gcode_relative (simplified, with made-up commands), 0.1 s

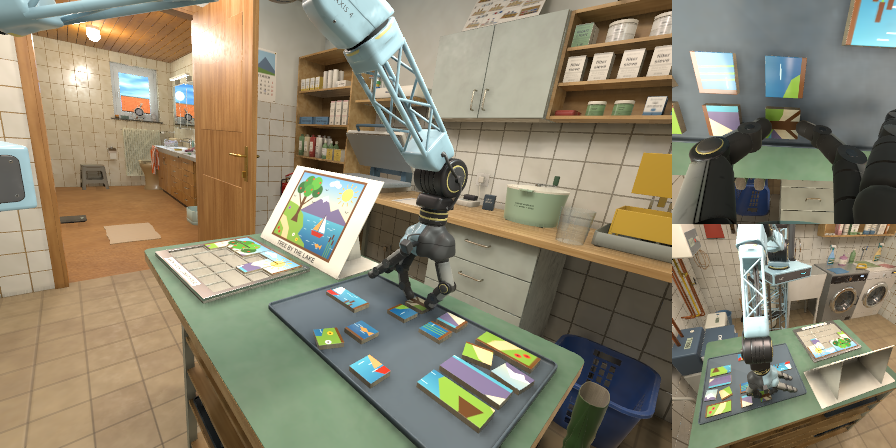R 706 -507 34, -1 0 -100, 32 95 0, 32, tips 0 -29 176, 30 124 157, 0 26 178, -30 125 157. Base. Camera 29 -651 363, 84 48 -26, 51 -86 8

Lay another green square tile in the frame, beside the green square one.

G91 G1 X0.0 Y0.0 Z0.0 A0.0 B0.0 C0.0 S9.0
M100 (middle) 0.0 1.1 0.1
